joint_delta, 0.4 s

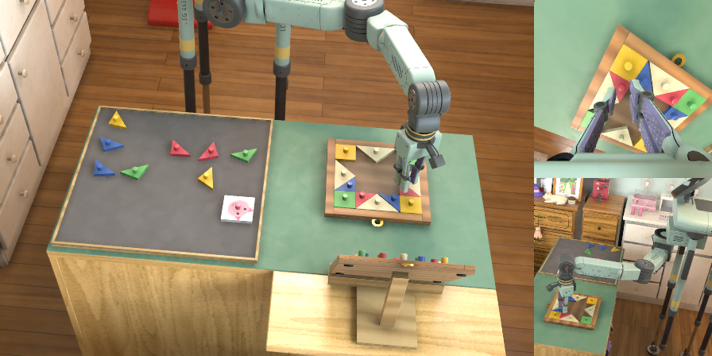R joints -78 98 85 63 85 98 -16, 669 465 805, 0 0 -100, 51 -86 0, 22. Torso joints 524. Base. Camera 1782 208 2022, -66 -4 -75, -9 100 3

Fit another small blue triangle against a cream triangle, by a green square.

R470507472680474511346502 T499 B500500500
